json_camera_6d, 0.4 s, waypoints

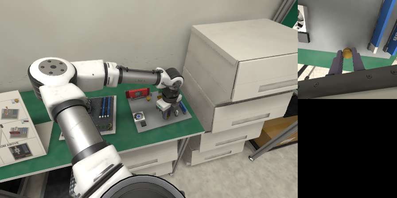R 88 80 677, 0 69 72, 78 -45 43, 22. Base. Camera 597, 0 -69 -73
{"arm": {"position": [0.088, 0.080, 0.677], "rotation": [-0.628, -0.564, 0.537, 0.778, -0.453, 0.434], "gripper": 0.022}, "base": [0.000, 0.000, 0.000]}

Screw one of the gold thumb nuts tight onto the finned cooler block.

{"arm": {"position": [-0.003, 0.036, 0.670], "rotation": [-0.885, -0.337, 0.320, 0.465, -0.641, 0.610], "gripper": 0.000}, "base": [0.000, 0.000, 0.000]}
